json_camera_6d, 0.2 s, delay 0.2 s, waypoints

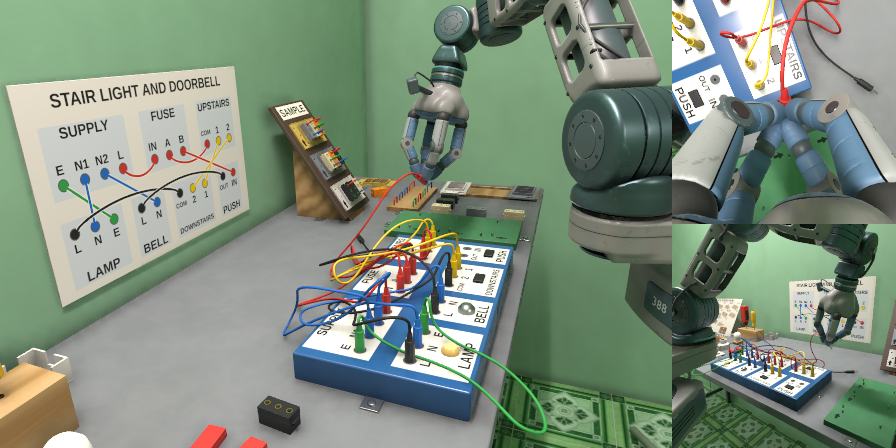R 171 -102 942, -20 98 9, -2 -10 99, 0, tips 0 -11 159, 14 0 159, 0 8 156, -10 0 157. Base. Camera 396, -5 -94 -33
{"arm": {"position": [0.171, -0.102, 0.942], "rotation": [-0.980, -0.194, -0.035, -0.016, -0.100, 0.995], "gripper": 0.000, "thumb": [0.000, -0.011, 0.159], "index": [0.014, 0.000, 0.159], "middle": [0.000, 0.008, 0.156], "ring": [-0.010, 0.000, 0.157]}, "base": [0.000, 0.000, 0.000]}

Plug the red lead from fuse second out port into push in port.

{"arm": {"position": [0.220, -0.071, 0.885], "rotation": [-0.913, -0.407, 0.038, 0.000, 0.091, 0.996], "gripper": 0.000, "thumb": [0.000, 0.013, 0.144], "index": [-0.019, 0.000, 0.136], "middle": [0.000, -0.019, 0.138], "ring": [0.019, 0.000, 0.137]}, "base": [0.000, 0.000, -0.001]}
